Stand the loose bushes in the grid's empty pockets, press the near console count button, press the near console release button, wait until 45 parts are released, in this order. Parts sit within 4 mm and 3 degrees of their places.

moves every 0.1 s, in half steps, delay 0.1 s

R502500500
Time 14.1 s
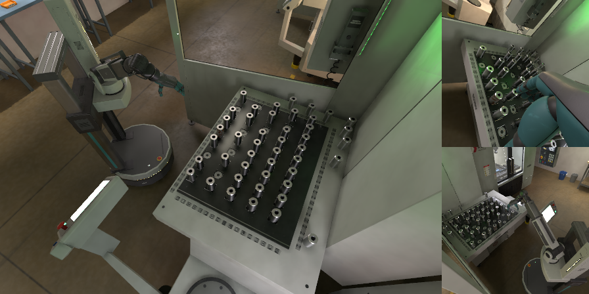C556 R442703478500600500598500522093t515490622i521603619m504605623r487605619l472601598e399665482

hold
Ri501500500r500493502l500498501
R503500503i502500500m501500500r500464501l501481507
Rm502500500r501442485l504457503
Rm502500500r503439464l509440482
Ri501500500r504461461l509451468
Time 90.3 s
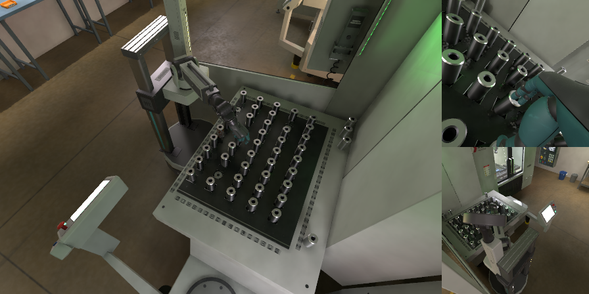C556 R539768449501600500583499445062t515509622i524586623m507586623r491532578l482532570e497721483

B558499545
B558499545
B553499541
B545499535
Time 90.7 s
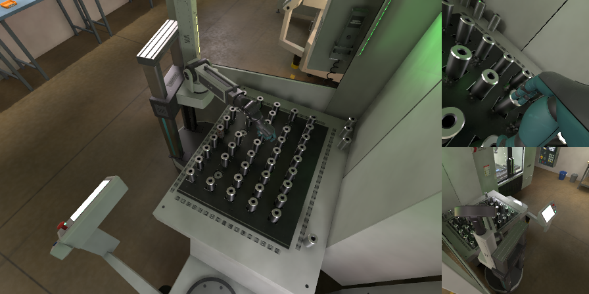C556 R577768453501600500590499456062t515509622i524586623m507586623r491532578l482532570e530721481

B532499525
R496498501500502500500 B518499514
hold
R496496501
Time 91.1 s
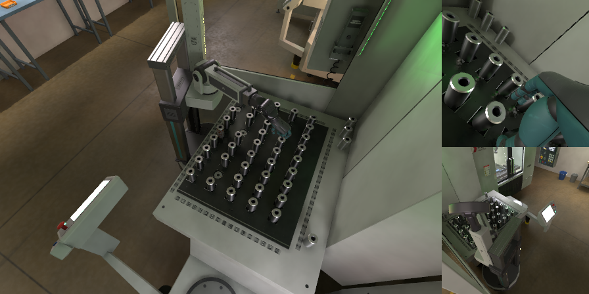C556 R595769457501600500592499461062t515509622i524586623m507586623r491532578l482532570e550721483

hold
hold
R508502500t500499500i500501500m500501500
R533500500499502498500t500495500i500504499m500504500
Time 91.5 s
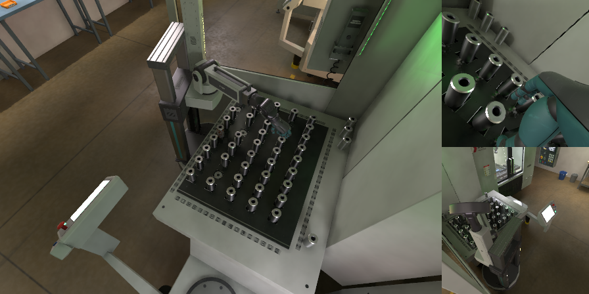C556 R594768457501600500592499461062t515509622i524586623m507586623r491532578l482532570e550721483

R564500499t500492500i500507499m500508500
R593500499499502496500t500490500i500510498m500510500
R607500500497504493500t500489500i500510498m500511500
R613500502496504493500t501489500i500510497m500511500
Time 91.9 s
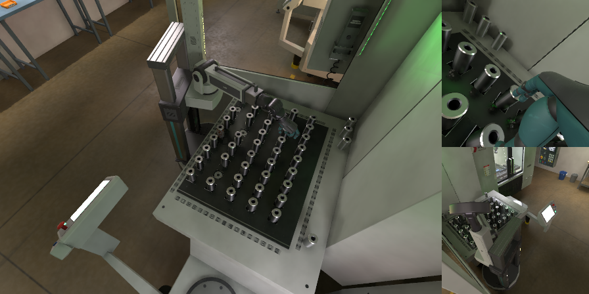C556 R609768457503600499591497459080t514500622i524595622m507595623r491532578l482532570e560721482

R613500500496504493500
R611502499497504493500t500496500
R613502500497504493500
R613500502496504493500
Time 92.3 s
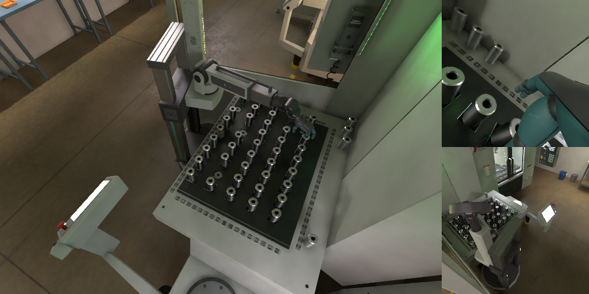C556 R632768457507600497590492457093t515491622i524603619m507604623r491532578l482532570e580722482

R613500500496504491500
R611500499496502491500
R613500500496502493500
R611500501497504493500
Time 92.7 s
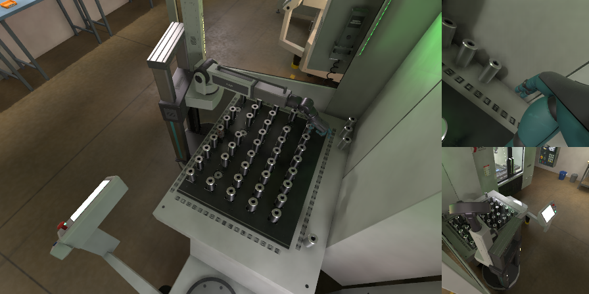C556 R656768458512599494588487455093t515491622i524603619m507604623r491532578l482532570e600723482

R611500499497504493500
R613502500496504493500
R613502500496504493500
R602504501496504493500
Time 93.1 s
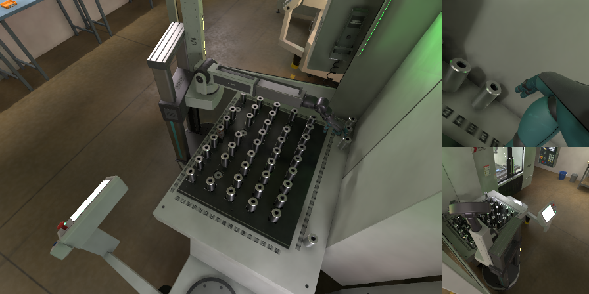C556 R680768458515598491586482453093t515491622i524603619m507604623r491532578l482532570e622725483

R592506501497504493500
R568514499497502493500
R548520499
R523516499
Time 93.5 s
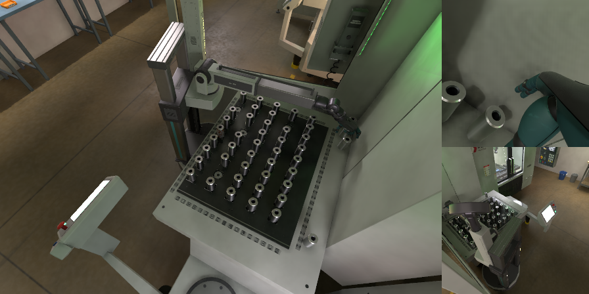C556 R698770458519598489585478452093t515491622i524603619m507604623r491532578l482532570e639727483

hold
hold
hold
hold
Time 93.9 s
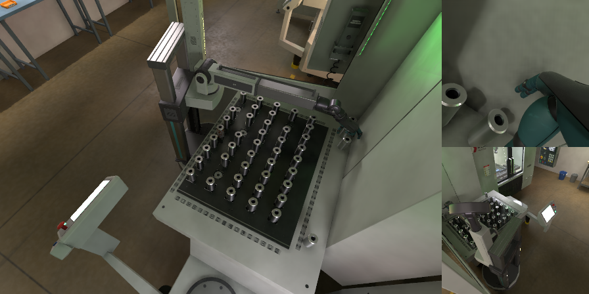C556 R699772458519597489585478452093t515491622i524603619m507604623r491532578l482532570e641729483

hold
R502498500
hold
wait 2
R502518500
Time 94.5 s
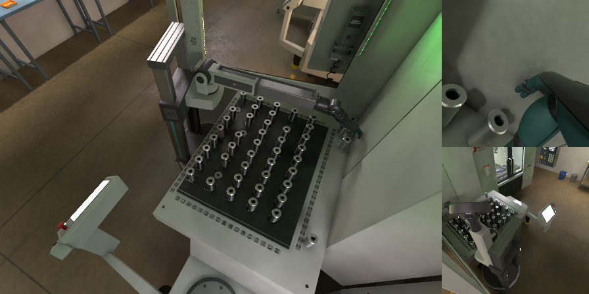C556 R700772458519597489585478452093t515491622i524603619m507604623r491532578l482532570e641729483

R502538499
R502554499
R500560500
R500554500
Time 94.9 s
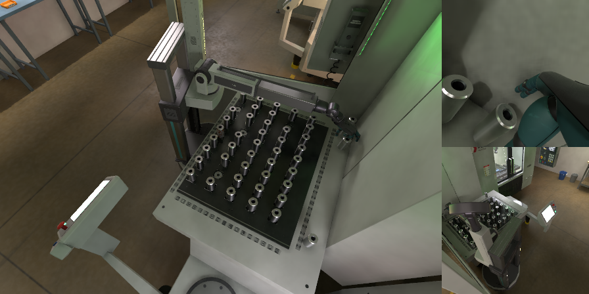C556 R700780458519597489585478452093t515491622i524603619m507604623r491532578l482532570e642735483

R500544500t500502500i499499500m500498500
R500530498t500503500m500499500
R500520500t500509502i499496501m500495501r500499499l501500499
R500510500t500501500i501500500m500498500r500499500l500500501
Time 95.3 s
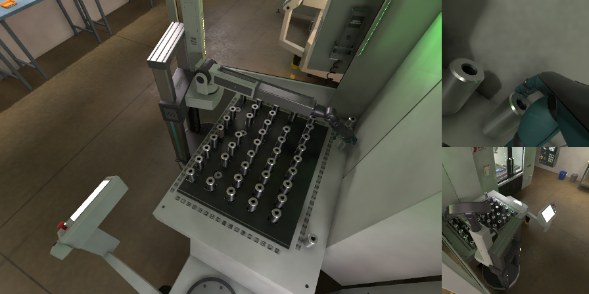C556 R700789458519597489585478452093t515493622i523602619m507603623r491532578l482532570e642744483

R500504500t500501500i500498501m500497500l500500501
Rt500508501i500498501m500496501r500500498l501500500
Rt500499500i500501500m500499500r500500499l500500501
Rt500501499i500502499m500497499
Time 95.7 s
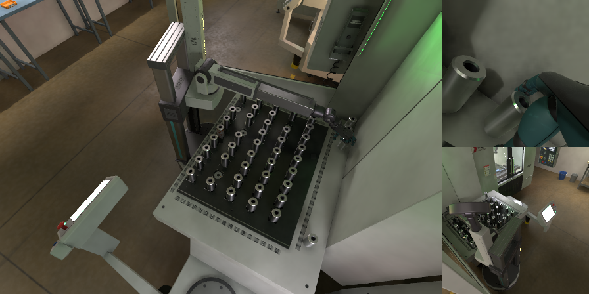C556 R700790458519597489585478452086t515499623i524601620m507599624r492531578l482532570e642745483

Rt500502498m500495499
Rt500507499m500491500
Rt500510500m500490500
Rt500511500m500489500
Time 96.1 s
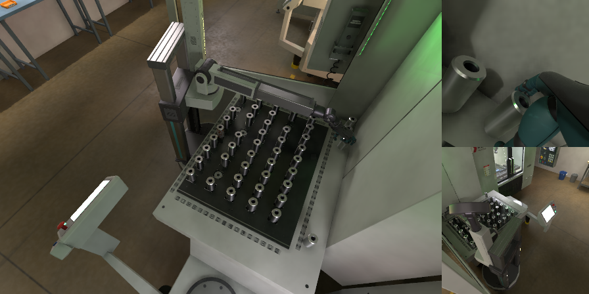C556 R700790458519597489585478452080t515502622i524603619m507592623r492531578l481532571e642745483

Rt500509500m500495500
Rt500503500i500496501l501500499
Rt501512499i499490503m500491499r500499496l502500497
Rt502524496i499485503m499484497l502499496
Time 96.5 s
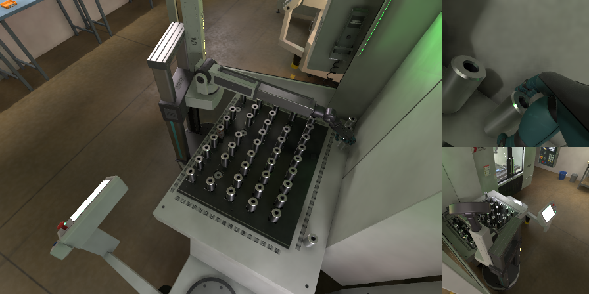C556 R700790458519597489585478452068t515511622i524601620m507588623r492531578l482532570e642745483

Rt502525495i499486503m499483497r500499496l502499496
Rt501521494i499485502m500483496r500499496l502499496
Rt501521493i500486501m500481496r500499496l502500496
Rr500499496l501499496
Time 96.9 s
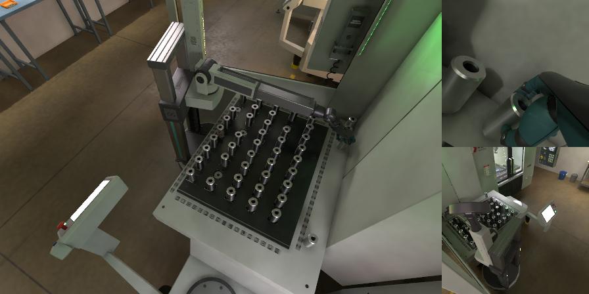C556 R700789458519598489585478452047t516524621i523591623m506581622r492530573l483530565e642745483

R498500501i499489501r500499496l501499496
R493502504501500502500t501518494i499495500m500486497r500499496
R486500509504500507500t500513496i500498500m500488498r500499496l501500498
R476500515507500514500t500508498i500500501m500491499r500499496l500501498
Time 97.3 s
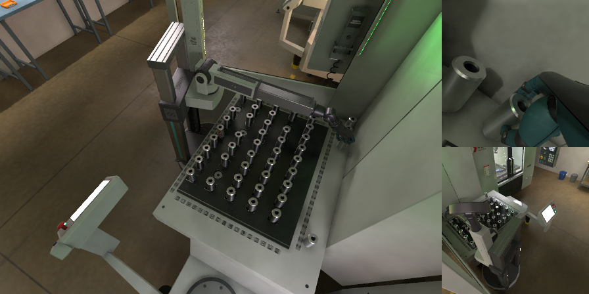C556 R699789459518598490585479451045t516524621i523587623m506580622r492529569l484529560e642744483

R469496517510500519500t499503499i500503500m500493499r500500496
R467496519511500521500t499498500i500503500m501494499l500501499
R472498516512500519500t499495501i500502500m501496500l500501499
R481498510509500512500t499494501i500502500m501497500r499501498l501501501
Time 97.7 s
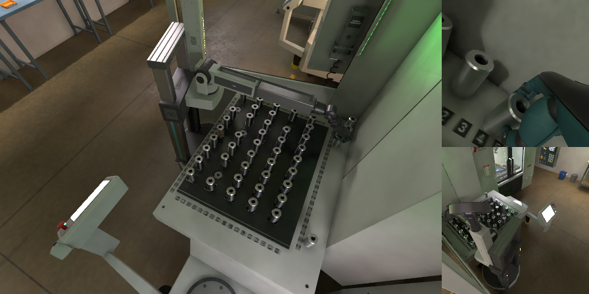C556 R692789463505600497587494450048t516522621i524591622m506580623r492528566l483530558e641740484

R491500504504500507500t500498500i500501500m500499500r500500499l500500501
R500500502t501503499i500499500m499501500r500500501
R502500500i500499500l500499500
Rt500502500i500501500m500501500
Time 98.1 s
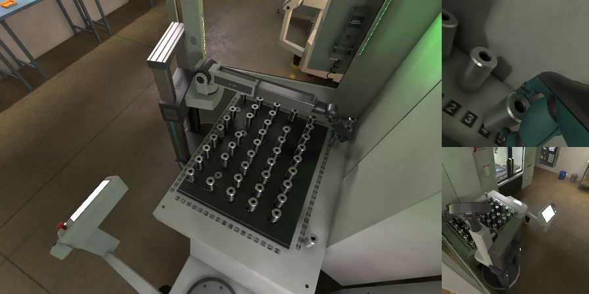C556 R691789464500600499587500450051t516521621i524591622m506581623r492529566l483531558e641738484

hold
Rt500498501i500502500m500502500
Rt500494500i500504499m500505500l500500501
Rt500489500m500506499r500501504l500501505
R502500499t499492501i500498501m501499500r499503512l499502513
R507500497i500493502
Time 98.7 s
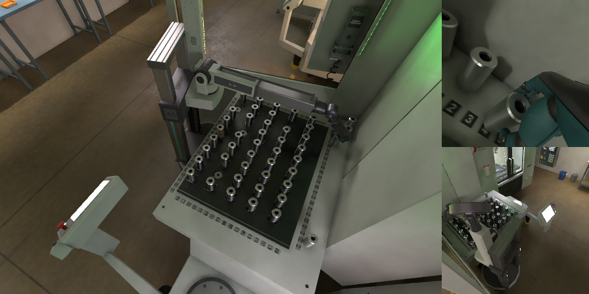C556 R691789464500600500587500450059t516517621i524596622m506586623r492529567l483530559e642738484

R511500498t499501500i500489501m500495500r499502507
R511500498i500489501l500501503
R508498500t501507499i500498500m500496499r500500499l501501500
Rt500497500i500499500m500499500r500500499l501501501
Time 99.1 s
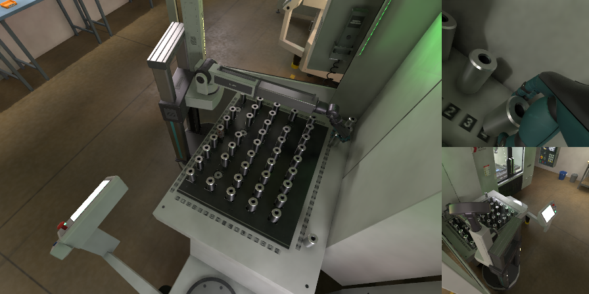C556 R693789463500600500587500450055t515513622i524585623m506582623r491531578l482532570e643738483

Rt500499501i500497500m500497501
R500500498t500495501m500496501l500500501
Rt500497500i500495500m500495500
Ri500496500m500494500
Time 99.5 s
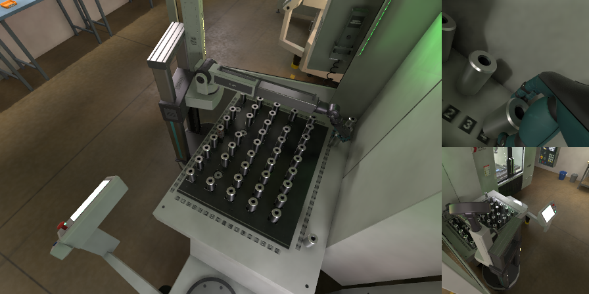C556 R693789464500600500587500450053t515513622i524582623m506579623r491532578l482532570e644738483

R500500500i500496500m500494500
Ri500495500m500494500
Ri500495500m500499500
Ri500494500m500500499
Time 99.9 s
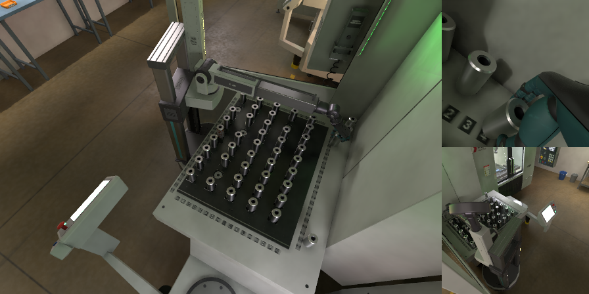C556 R693789463500600499587500450050t515510622i524577623m506574624r491532578l482532570e644738483

Ri500494500
Rt500507499i500496499m500493498r500499499l501500500
Rt501518498i499491498m500488497r500499496l501500497
Rt502528494i498485497m499483495l502499496
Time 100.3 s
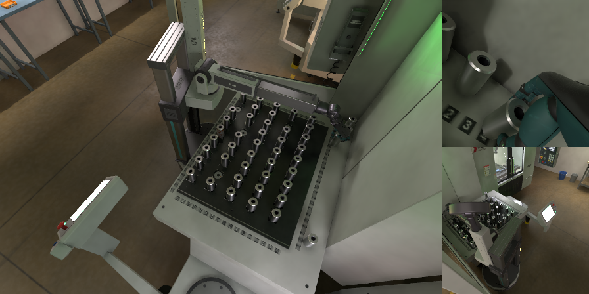C556 R693789463500600499587499450044t515514622i524573623m506573623r491531578l482532570e644738483

Rt502530492i498483497m499482494r500499496
Rt503530491i498481496m499480493r500499496l502499496
Rt503531491r500499496l501499496
Ri498481496m500480493r500499496
